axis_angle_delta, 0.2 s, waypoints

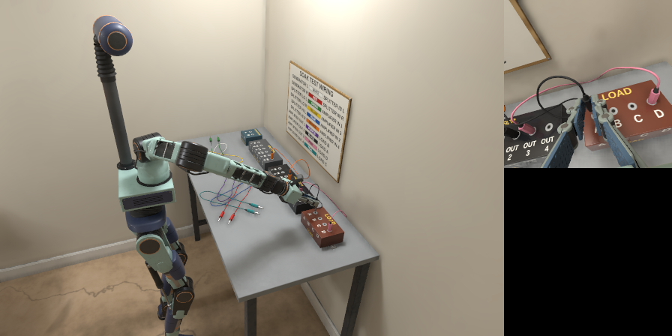R 675 -245 128, 81 5 -58, 5 -100 -2, 14. Base. Camera 41 -1360 1098, 25 80 -54, 95 -30 0

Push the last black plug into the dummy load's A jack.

position: 0.0 -0.1 -1.1; gripper: 0.0
base: 0.0 0.0 0.0
